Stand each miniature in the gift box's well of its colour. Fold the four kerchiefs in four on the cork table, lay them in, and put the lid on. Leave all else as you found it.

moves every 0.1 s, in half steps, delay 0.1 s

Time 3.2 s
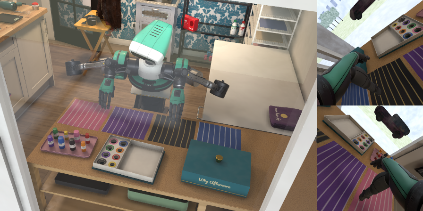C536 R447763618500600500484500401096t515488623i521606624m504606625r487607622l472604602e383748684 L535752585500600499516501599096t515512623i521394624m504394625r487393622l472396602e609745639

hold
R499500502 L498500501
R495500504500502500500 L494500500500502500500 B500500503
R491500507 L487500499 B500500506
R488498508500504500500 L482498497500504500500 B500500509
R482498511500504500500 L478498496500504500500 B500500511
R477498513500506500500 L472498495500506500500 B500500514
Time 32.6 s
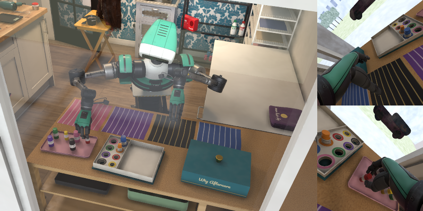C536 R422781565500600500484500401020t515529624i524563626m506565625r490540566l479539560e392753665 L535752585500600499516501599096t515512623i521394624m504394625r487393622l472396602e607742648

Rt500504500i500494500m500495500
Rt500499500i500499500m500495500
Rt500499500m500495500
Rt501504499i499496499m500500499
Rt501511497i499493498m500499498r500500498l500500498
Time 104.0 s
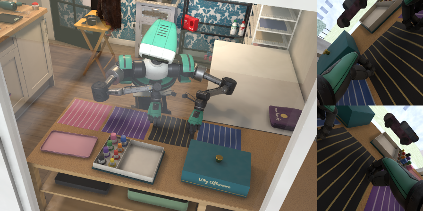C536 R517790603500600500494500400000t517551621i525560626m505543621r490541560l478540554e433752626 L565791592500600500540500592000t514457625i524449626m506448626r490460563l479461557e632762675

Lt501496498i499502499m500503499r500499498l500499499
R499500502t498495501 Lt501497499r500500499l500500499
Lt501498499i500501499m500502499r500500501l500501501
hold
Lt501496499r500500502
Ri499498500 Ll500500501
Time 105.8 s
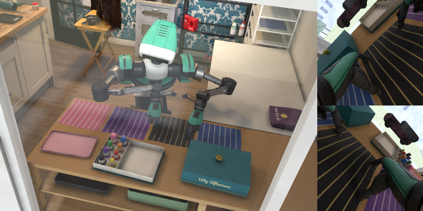C536 R517791604500600500494500400096t515487623i524605624m505607625r490541566l478539559e433752626 L565791592500600500540500592096t515512623i524396625m506394625r491459566l478461559e632762675

Rm501499500
hold
L500500500
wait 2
R500502500 L500500500
hold
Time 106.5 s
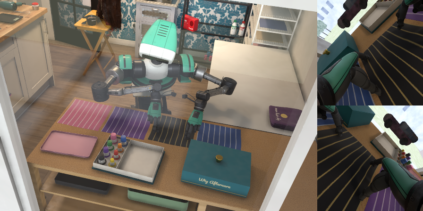C536 R517791604499600499494499400096t515488623i524606624m506606625r490540566l478539559e433752626 L565791592499600500540501592096t515513623i524395624m506394625r491459566l478461559e633763675

L500502500
hold
R499500502 L501500502498500499500
R499500502498500501500 L501500502
hold
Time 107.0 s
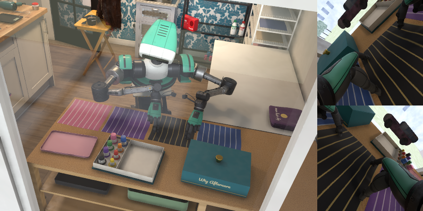C536 R517791604499600499494499400096t515488623i524606624m506606625r490540566l478539559e433752626 L565791592500600499540501592096t515513623i524395624m506394625r491459566l478461559e633763675

R500500500
L500500500
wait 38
R500506500 L500504500
R500512500 L500508500
R500512500 L501508502
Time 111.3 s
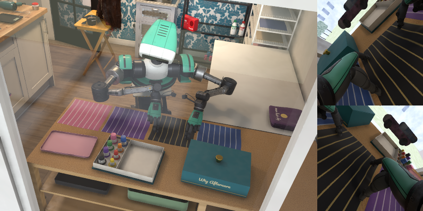C536 R517792604499600498494498400096t515488623i524606624m506606625r490540566l478539559e433752626 L565792592500600499540501592096t515513623i524395624m506394625r491459566l478461559e633763676

R500506500 L501504502
hold
L500504500
hold
Rt501500500
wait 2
Lt500499500
hold
Rt501500499
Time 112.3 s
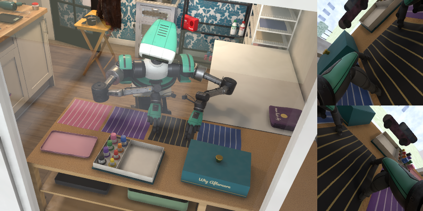C536 R517793604499600498494498400096t515488623i524606624m506606625r490540566l478539559e433753626 L565793592500600498540502592096t515513623i524395624m506393625r491459566l478461559e633763676

Rt501499499
Rt501498498 Lm499501501
Rt500499500
Rt499500501
Rt499507503i500498501m500498500 Lt500492502i499505501m500503500
Rt500509502i500492501m500492500 Lt500489502i499509501m500508500
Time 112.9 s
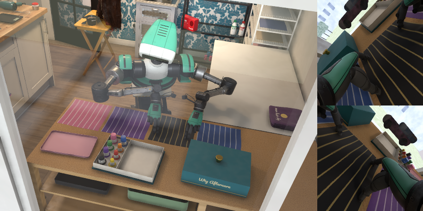C536 R517793604499600498494498400096t515487622i524606624m506606625r490540566l478539559e433753626 L565793592500600498540502592096t515512623i524395624m506393625r491459566l478461559e633763676

R500502500t500509502i500489501m500488500 Lm500512500
Ri500495500m500488500 Li500505500m500512500
Ri500496500m500494501 Lt500494500i500504500m500506500
Rm500495501 Lm500506500
Lt500494501i500502500m500503501r500500499
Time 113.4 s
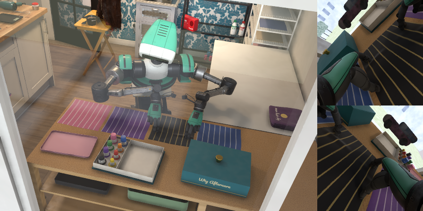C536 R517793604499600498494498400089t515493623i523596625m506598625r490540566l478539559e433753626 L565793592500600498540502592085t515504624i523405625m506402625r491459566l478461559e633763676

Rm500496500 Lt500489502i500505501m500507501r499500497l501500498
Rt500502501i500499500m500499500 Lt500489501
Rt500507502i500496500m500495500r500500499l501500499 Li500504500m500507500r500500497l501499497
Rt500510502i500494500m500493500r500500497l501501497 Lr500500497
Li500502500m500504500l501500498
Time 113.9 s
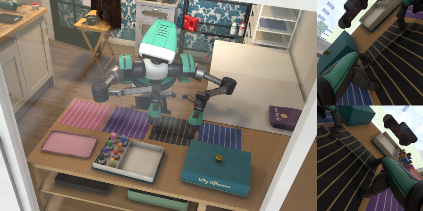C536 R517793604499600498494498400085t515493624i523592626m507595625r490540566l478539559e433753626 L565792592500600498540502592074t515497625i523411626m506406625r490459563l479460557e633763676

Rt500510501r500500497l501500497 L499506498t500495500r500500497l500500498
Rt500510501i500498500m500497500r500500497l501500498 Lt501496500l500500498
Ri500498500m500496500l500500498 Lt501498500m500502500r500499499
Rt501509501i500497500r500500497l500500498 Lr500499501l500500501
Rt501508501l500500498 Lt500499500r500500502l500500502
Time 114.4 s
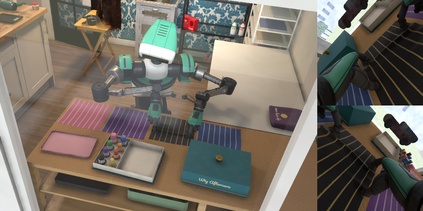C536 R517793604499600499494499400075t514498625i523587626m507590625r490540561l479540554e433753626 L565793592500600498540502592071t515497624i523412626m506408625r490459560l479460554e633763676

Rt501506500i500499500r500501498l500501498 Li500500499r500500502
Rt501504500m500499500l500501499 Lr500500502l501501502
Rt501507500i500498500m500498500r500502500l500501500 Lt501496500i500501500m500502500r500500502
R499504498498500501500t501510501i500497500m500496500r500502499 L500506500496500501500t501490500i500504500m500505500r500500499l501500500
Ri500496500l500501499 Lr500500497l500500498
Rt501511501m500496500r500501498 L500506500497500503500t501489500i500504500m500505500
Ri500497500m500497500 L499506498t501489500i500504500m500504500r500500497l500500498
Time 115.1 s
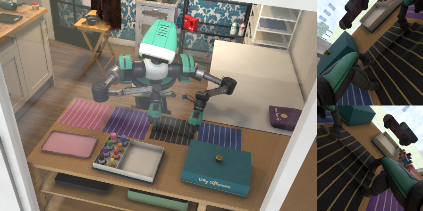C536 R517793604499600498494498400070t515500625i523584625m507586625r490542558l478541552e433753626 L565792592500600497540503592066t515496624i523416625m506412625r490459561l479460556e633763677

Rt501511500l500500499 Lt501488500m500504500r500499497l501499498
Ri500498500m500498500r499500499 Lt501488500i500503500m500503500l501499498
Rt501511500i500497500m500498500 Lt501487500i500503500m500503500r499499498l500499498
Rt501511500i500496500m500497500 Lr499499498
Rm500497500 Lt501488500i500502500m500503500
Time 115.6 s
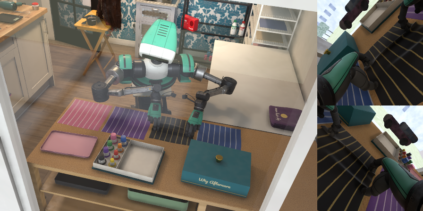C536 R517793604499600499494499400062t515504624i523580625m507582625r490543556l478542551e433753626 L566792593499600497540503592059t514493624i523421625m506418625r490458558l479459552e633763677

Rt501511500i500497500m500496500 Lt501488500i500502500r500499499l500499499
Rt501512500i500497500 Li500502500m500502500
Ri500496500m500497500 Lt501488500i500502500m500502500
Rt501512499m500497499 Lt501488499i500502500
Rt501512499i500497499m500497499 Lt501488499m500502500
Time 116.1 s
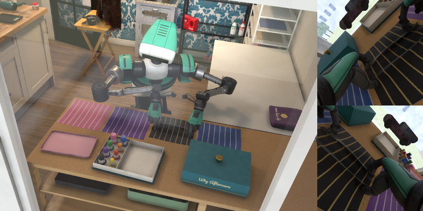C536 R517793604499600499494499400054t515508624i523575626m507577625r489543556l478542551e433753626 L566792593499600497540503592053t514490625i523424625m506421625r490457556l478458551e633763677

Rt501512499i500497499m500496499 Lt501488499i500502500m500502500
Rt500511500i500496500 Lt501488499i500503499m500503499
Ri500497500m500497500
Li500502500m500502500
Ri500498500m500498501
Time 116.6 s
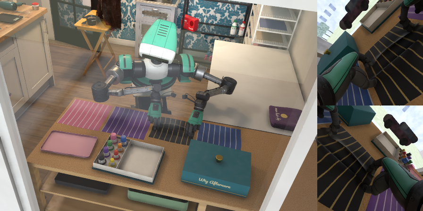C536 R517793604499600499494499400043t515514624i523570625m507572624r489543556l478542551e433753626 L566792593499600497540504592043t514484624i523427625m506424624r490457556l478458551e633763677

Rt500507499i500499500r500500501l501500501 Lt501493500r500500501l500500501
Rr500499502l501499502 Lr500501502l501501502
Rt500506500r500499503l501499503 Lt501495500r500501503l501501503
Rl500500501 Ll501500501
Rt500501501i500504502m500504501r500500502l500500502 Lt501498500i501496501m500496501r500500502l500500502
Rt500489501i501518503m500518502r500500502l501499504 Lt501511501i501486502m500484502r500500503l501502503
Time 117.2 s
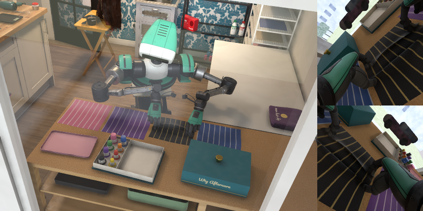C536 R517793604499600499494498400040t515515624i523568625m507570625r490542559l478541553e433753626 L566792593499600496540504592042t514484624i523428625m506425625r490458559l479459553e633763677

Rt500477499i500530500m500530501l500499503 Lt501521500i501471500m500473501r500500504l500501503
Rt501476498i500531497m500530499r501498504l500500503 L499508498500500500500t501525499i500472498m500474499r500500504
Rt500474496i500523496m500523498l500500502 Lt502527497r500500502l500500502
Rt500479494i500509498m499515497r500499503 Lt502527494r500500502
R501504502t500486495m499511498r500500502 Lt502521493l500500502
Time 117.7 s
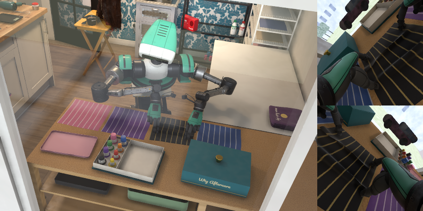C536 R517793603499600498494498400095t515493624i524604625m507603626r490540564l478540558e433753625 L565792592499600496540503592091t514502625i524396625m506395626r490458564l478460557e633763676

Rm500507498l500500501 Lt501514494r500501501
Rt500503502m500503499 L500502500r500501501l500500501
Rt500507503m500496501 Lt499494503
Rt500507503m500493502l501499501 Lt499490505
L500502500502500499500t499490505
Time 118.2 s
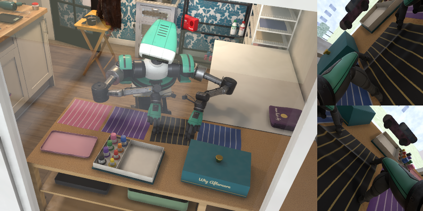C536 R517794604499600498494498400096t515483621i524606624m506613624r490540566l478540559e433753626 L565793592499600496540504592096t516522619i524395624m507394625r490459566l478460559e633763677

Rt500504501
Rt500504501m500497500 Lt500494502
Lt500494502
Rt500503501
Rt500503501 Lt500494502m500501501
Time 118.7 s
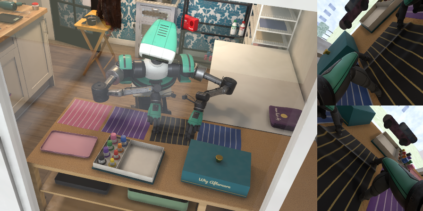C536 R517793604499600498494498400096t515487623i524606624m506606625r490540566l479539560e433753626 L565793592499600497540503592096t515514622i524395624m506393625r490459566l478460559e633763677

hold
Rt501504501m501499501 Lt500494502
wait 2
Lt499495501m499501500
hold
Rt500502500m500499500 Lt499497500m499502500
Lt499500500
Rt500504500 Lt499503499m500501500
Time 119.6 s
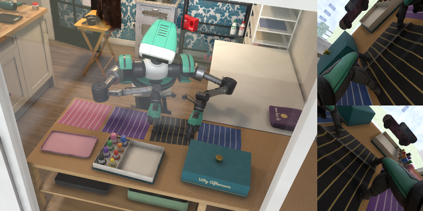C536 R517793604499600498494498400096t515489623i524606624m507606626r490540566l479539560e433753626 L565793592499600497540503592096t515511622i524395624m506394625r490459566l478460559e633763677

Lt499505498
hold
hold
L500502500502500499500t501499502
Lt501497503
Lm500501501
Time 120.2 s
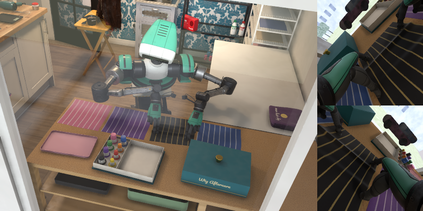C536 R517793604499600498494498400096t515491622i524606624m506606625r490540566l479539560e433753626 L565793592499600497540504592096t514515621i524395624m506394625r490459566l478460559e633763677

hold
Lt501496502
Rt501501501m500500499
Rm500500499 Lt501496501
Rm500501500
hold
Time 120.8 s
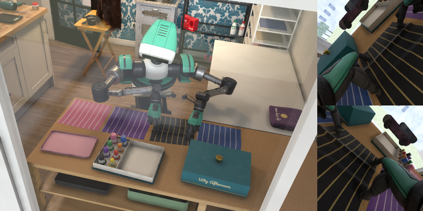C536 R517793604499600498494498400096t515491623i524606624m506606625r490540566l479539560e433753626 L565793592499600497540503592096t515513623i524395624m506393626r490459566l478460559e633763677

Rm500500501 Lt501497501
hold
Lm500501500
hold
R500504500 Lt501498501
hold
Lm500501500
Lt501499500
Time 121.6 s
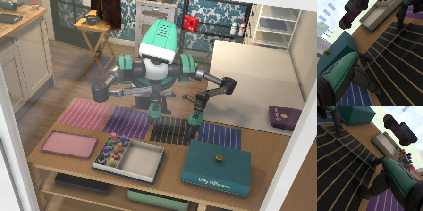C536 R517793604499600498494498400096t515492623i524606624m506607625r490540566l479539560e433753626 L565793592499600497540503592096t515511623i524395624m506394625r490459566l478460559e633763676

Rt502500500
Rm500499500
Lt500499500
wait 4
Lt501499500
Lt501498500
Lt501497500
Lt501496501
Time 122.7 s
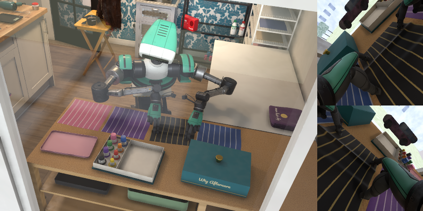C536 R517793604499600498494498400096t515491623i524606624m506606625r490540566l479539560e433753626 L565793592499600497540503592096t516510623i524395624m506394625r490459566l478460559e633763677

hold
hold
hold
Lt500498500
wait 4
Lt499498501
hold
R500502500m499499499
R500494500 L502496499t499499500
R500488500 L502488499
R502480499t500499500m501501500 L499480498
R500480500t499497500m501501501 L498480501t500503500m500499500
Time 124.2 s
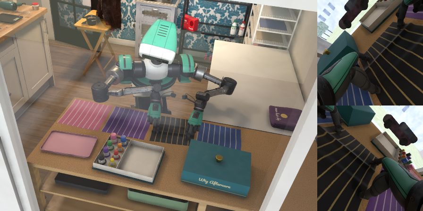C536 R517792604499600498494498400096t517492623i524606624m506605624r490540566l479539560e433753626 L566792592499600498540502592096t515508623i524395624m506394625r490459566l478460559e633763676

Rt498497500 L498486501t500504500
R500496500t499498500
Rt499499500
hold
Rt500501500i500497501 Li500502501m500501500
